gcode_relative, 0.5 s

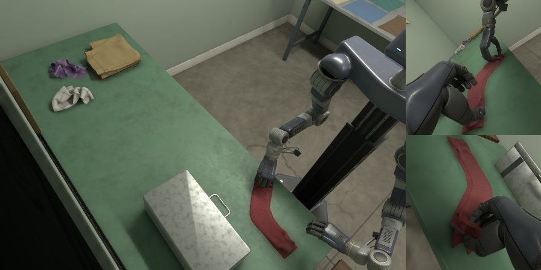R 354 -103 816, 4 3 -100, 78 62 5, 27, tips 16 28 123, 21 70 125, 4 71 125, -13 69 122, -28 71 110. L 375 202 912, 8 -43 -90, -17 88 -44, 45, tips 15 -17 124, 21 -77 125, 4 -77 125, -13 -77 121, -28 -79 109. Base. Camera 1059 201 2041, -39 -45 -80, -83 55 10

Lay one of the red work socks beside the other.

T1 G91 G1 X3.1 Y2.5 Z0.6 A0.0 B0.0 C0.0 S21.5
T1 M100 (thumb) -0.8 0.5 1.6
T1 M100 (index) -0.1 -3.0 0.7
T1 M100 (middle) 0.0 -5.9 0.8
T1 M100 (ring) 0.0 -4.1 0.0
T1 M100 (little) 0.4 -4.1 0.0
T2 G91 G1 X0.0 Y0.0 Z0.0 A0.0 B0.0 C0.0 S45.2
